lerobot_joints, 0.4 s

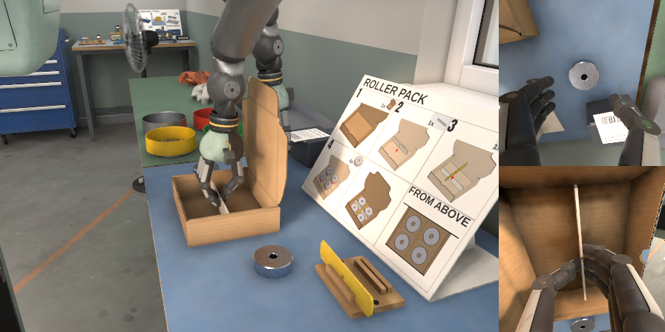R joints 87 4 -118 97 -62 -1 3, 393 14 839, -10 -1 -99, -99 1 10, 0, tips 0 -8 145, 23 8 147, 0 8 146, -23 8 146. L joints 99 26 -128 90 -52 3 49, 584 173 890, 10 -3 -99, 26 97 0, 85, tips 0 52 145, 23 -50 147, 0 -50 147, -23 -50 147. Torso joints 803. Base. Camera 224 -747 1234, 27 88 -39, 95 -30 -1
{"right_j1.pos": 86.9, "right_j2.pos": 4.0, "right_j3.pos": -118.3, "right_j4.pos": 97.5, "right_j5.pos": -62.2, "right_j6.pos": -0.9, "right_j7.pos": 3.2, "right_grip.pos": 0, "right_thumb_x.pos": 0.0, "right_thumb_y.pos": -8.2, "right_thumb_z.pos": 144.8, "right_index_x.pos": 23.0, "right_index_y.pos": 7.8, "right_index_z.pos": 146.5, "right_middle_x.pos": 0.0, "right_middle_y.pos": 7.6, "right_middle_z.pos": 146.5, "right_ring_x.pos": -23.0, "right_ring_y.pos": 7.6, "right_ring_z.pos": 146.4, "left_j1.pos": 99.0, "left_j2.pos": 26.1, "left_j3.pos": -127.5, "left_j4.pos": 90.0, "left_j5.pos": -52.1, "left_j6.pos": 3.3, "left_j7.pos": 48.9, "left_grip.pos": 67, "left_thumb_x.pos": 0.0, "left_thumb_y.pos": 52.4, "left_thumb_z.pos": 145.0, "left_index_x.pos": 23.0, "left_index_y.pos": -50.3, "left_index_z.pos": 146.6, "left_middle_x.pos": 0.0, "left_middle_y.pos": -50.3, "left_middle_z.pos": 146.6, "left_ring_x.pos": -23.0, "left_ring_y.pos": -50.3, "left_ring_z.pos": 146.6, "t1.pos": 803.2, "forward.pos": 0.0, "left.pos": 0.0, "turn_left.pos": 0.0}

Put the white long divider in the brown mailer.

{"right_j1.pos": 86.5, "right_j2.pos": 3.8, "right_j3.pos": -118.5, "right_j4.pos": 97.1, "right_j5.pos": -62.0, "right_j6.pos": -1.1, "right_j7.pos": 3.0, "right_grip.pos": 0, "right_thumb_x.pos": 0.0, "right_thumb_y.pos": 3.6, "right_thumb_z.pos": 139.5, "right_index_x.pos": 23.0, "right_index_y.pos": 1.0, "right_index_z.pos": 143.7, "right_middle_x.pos": 0.0, "right_middle_y.pos": 0.7, "right_middle_z.pos": 143.5, "right_ring_x.pos": -23.0, "right_ring_y.pos": 2.1, "right_ring_z.pos": 144.1, "left_j1.pos": 99.0, "left_j2.pos": 26.0, "left_j3.pos": -127.5, "left_j4.pos": 90.0, "left_j5.pos": -52.1, "left_j6.pos": 3.3, "left_j7.pos": 48.9, "left_grip.pos": 67, "left_thumb_x.pos": 0.0, "left_thumb_y.pos": 52.5, "left_thumb_z.pos": 145.0, "left_index_x.pos": 23.0, "left_index_y.pos": -50.7, "left_index_z.pos": 146.5, "left_middle_x.pos": 0.0, "left_middle_y.pos": -50.7, "left_middle_z.pos": 146.5, "left_ring_x.pos": -23.0, "left_ring_y.pos": -50.7, "left_ring_z.pos": 146.5, "t1.pos": 803.2, "forward.pos": 0.0, "left.pos": 0.0, "turn_left.pos": 0.0}
